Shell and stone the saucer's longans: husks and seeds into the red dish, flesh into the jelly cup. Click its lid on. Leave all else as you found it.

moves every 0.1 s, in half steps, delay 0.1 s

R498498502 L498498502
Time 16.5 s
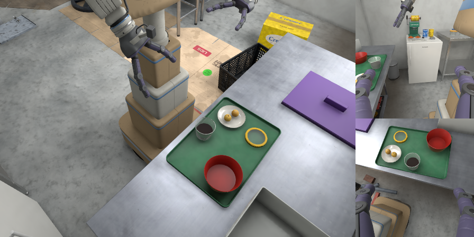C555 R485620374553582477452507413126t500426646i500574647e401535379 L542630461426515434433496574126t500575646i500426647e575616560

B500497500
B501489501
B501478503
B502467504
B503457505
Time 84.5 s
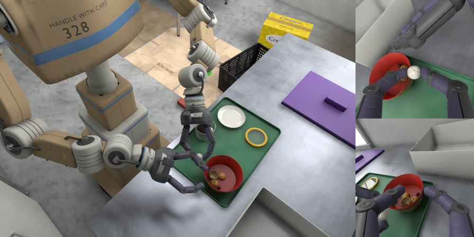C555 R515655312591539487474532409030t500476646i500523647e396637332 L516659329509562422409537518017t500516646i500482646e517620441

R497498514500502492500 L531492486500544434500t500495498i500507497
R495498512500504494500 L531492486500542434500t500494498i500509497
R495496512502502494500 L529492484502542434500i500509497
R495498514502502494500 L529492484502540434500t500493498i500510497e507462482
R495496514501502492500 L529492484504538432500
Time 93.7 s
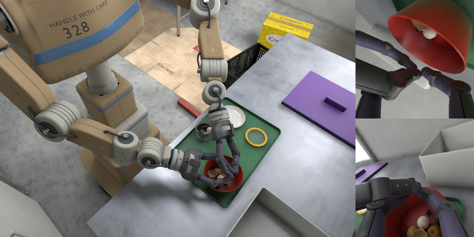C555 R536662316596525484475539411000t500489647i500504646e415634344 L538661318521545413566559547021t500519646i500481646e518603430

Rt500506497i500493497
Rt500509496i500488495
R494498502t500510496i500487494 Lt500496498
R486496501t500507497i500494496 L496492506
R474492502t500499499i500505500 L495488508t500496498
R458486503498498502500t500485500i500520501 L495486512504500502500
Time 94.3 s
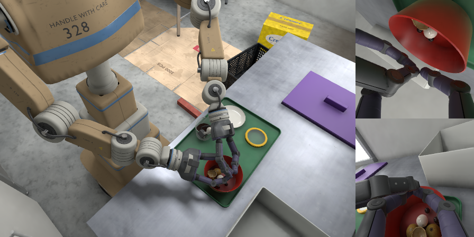C555 R535662316595525484475539411000t500491646i500503646e414634343 L538660318521545413566559546018t500516644i500481646e519603430

R442480502494496504500i500520501 L493486514508500503500t500504501i500499500
R430476498489494509500 L491484517514502505500t500506502i500499501
R417474493485492513500 L489484521520502507500t500506502i500498501
R409472490481488517500i500502500 L487482523527502508500t500504501
R405470490479486519500e426488444 L485482523529502510500
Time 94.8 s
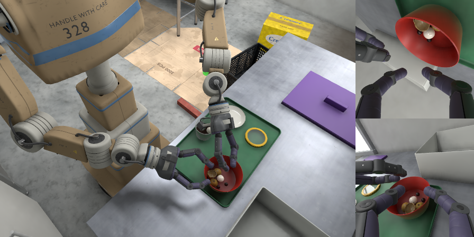C555 R518657315594531486476529407030t500476646i500523647e398641339 L536657322519555419564556553024t500520645i500479646e522597432

R403468488479484521500t500501500 L487482523531502512500
R405470488479484521500 L487482523531502512500
R409472490479484519500 L487482523529502510500
R415474491481484517500 L489484523527500508500
R431478492487486515500 L491486521522500507500
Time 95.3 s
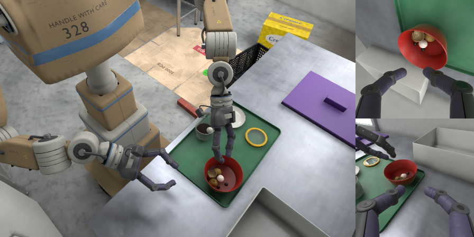C555 R493650312589545490486507401030t500477646i500523647e379636326 L533654328511576435560546565026t500522646i500479646e521586427

R450482495491490513500 L493488516516500507500
R474488498 L497494510510500503500
L498496506
R498496502
hold
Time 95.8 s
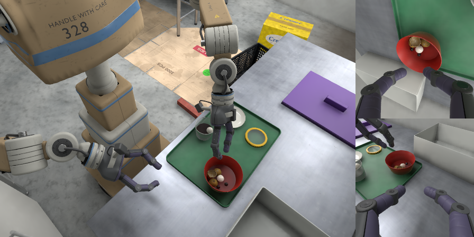C555 R484648310586551493491500400029t500477646i500523647e371631320 L532653330508582444559541569026t500522646i500479646e516582423

hold
R500498504
R502496504
R502496506
hold
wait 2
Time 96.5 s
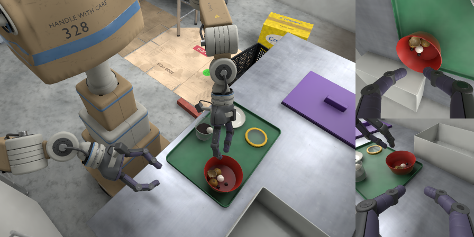C555 R484648311586551493491501400029t500477646i500523647e372631320 L532653330508582444559541569026t500522646i500479646e516582423

R500496504498498500500 L500496508
R504496506 L503496510 B500499498
R509496509500498500500 L507496514500498500500 B500499496
R511498511 L507498518 B501498494
R515498515500496500500 L511498523500496500500 B501498492
R519496519 L516498527 B501497489
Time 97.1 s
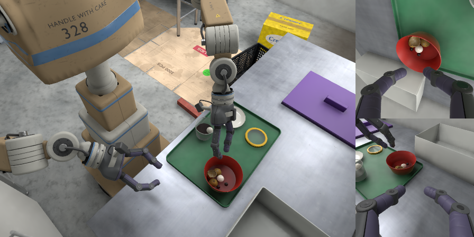C555 R484648311586551493492500400029t500477646i500523647e372631320 L532652330508582444559541569026t500522646i500479646e518582423

R521496521500496500500 L518498531500496500500 B501497487
R524496525500494500500 L520496535500494500500 B501496486
R530496526500492500500 L524496539500494502500 B501495485
R532496528500492500500 L527496540500494500500 B501495483
R534498530500492500500 L527498544500492500500e528496534 B502495481
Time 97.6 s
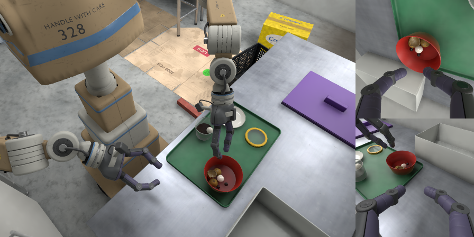C555 R484648311586551493492500400029t500477646i500523647e372631321 L532652330508582444559541569026t500522646i500479646e523581423

R536496532500492500500 L529498548500492500500e530496534 B502494479
R538496534500492500500e540498502 L533498550500492500500e530496538 B502493478
R540498536500492500500e538494504 L533496548500492500500 B501493478
R540494536498492500500 L533494550500490500500 B501494478
R540498538498490500500 L536500556500490500500 B502493476
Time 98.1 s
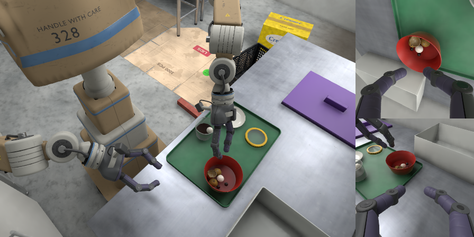C555 R484648310586551493492501400029t500477646i500523647e372631322 L532652330508582444559541569026t500522646i500479646e530580423

R543496539500490500500 L538498556500490500500 B502493476
R546496537500490500500 L537498554500490500500 B502493475
R544498537500492500500 L535496554500492500500 B502493475
R544496537500492498500 L538496556500492500500 B502493475
R542498537500490500500 L535498554500490500500 B502493475
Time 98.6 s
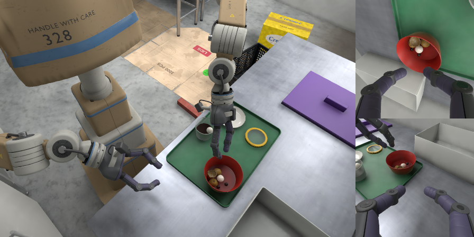C555 R484648311586551492491500400029t500477646i500523647e372631325 L532653330508582444559542569026t500522646i500479646e536580422

R542496537500490500500 L535498554500490500500e523496545 B502493475
R540496538500490500500 L535498552500490502500e519494543 B502493476
R538498536500490500500 L533496548500490500500 B502493477
R538496534500492500500 L531496548502492500500 B502493478
R536496532500492500500 L531498548502492500500 B502493478
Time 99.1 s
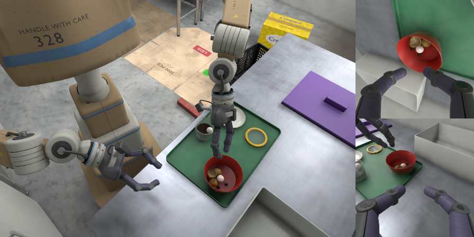C555 R484648311586551493491500400029t500477646i500523647e372629327 L532653330508582443559542569026t500522646i500479646e540580421

R532496530500492498500 L529496544500492500500 B501494480
R530498528500492498500 L527498540500492500500 B501495481
R528496526500494500500 L522496537500494500500 B501495483
R528496524500494500500 L522498535500494500500 B501495484
R523498521500494500500 L520498531500494500500 B501496486
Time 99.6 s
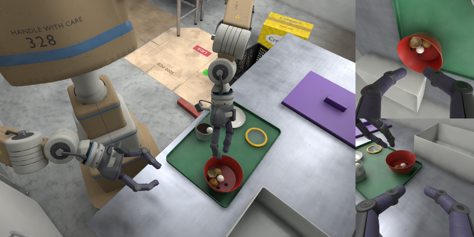C555 R484648311586551492491500400029t500477646i500523647e371628330 L531653330507582444559542569026t500522646i500479646e542580420

R517498517 L516496525 B501497488
R515496515500496500500 L513496523500496500500 B501497489
R513496513 L509496517 B501498491
R509496511 L505496514 B501498494
R504498508500498500500 L505496510500498500500 B500499496
